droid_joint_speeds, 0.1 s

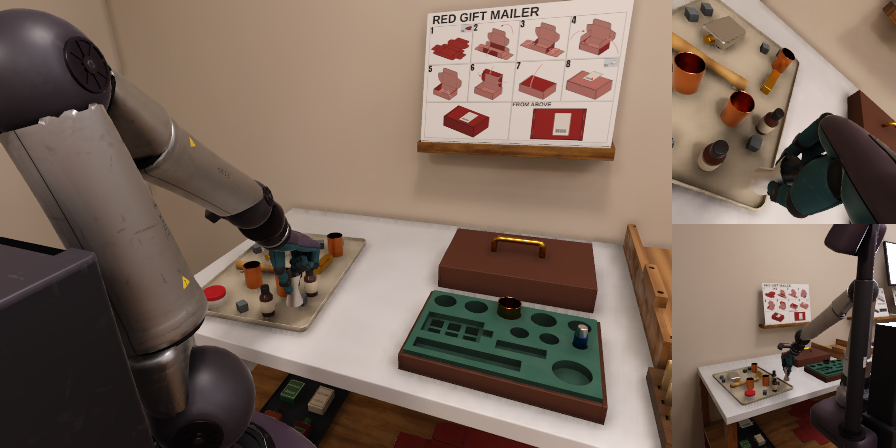R joints 53 -10 68 131 -9 18 29, 417 101 94, 0 0 -100, 100 -4 0, 5, tips 15 31 124, 16 59 126, 6 44 68, -10 40 61, -21 39 55. Torso joints 569. Base. Camera -203 -313 521, 82 42 -39, 42 -90 -7

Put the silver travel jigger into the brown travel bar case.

[-0.38, 0.08, -1.08, -0.15, 0.43, 0.18, -0.89, 1.00, 0.000, 0.000, 0.000, 0.000, 0.000, 0.000, 0.000, 0.000, -0.010, 0.001, 0.004, -0.016, 0.000, 0.000, 0.000, 0.001, 0.000, 0.000, 0.00]
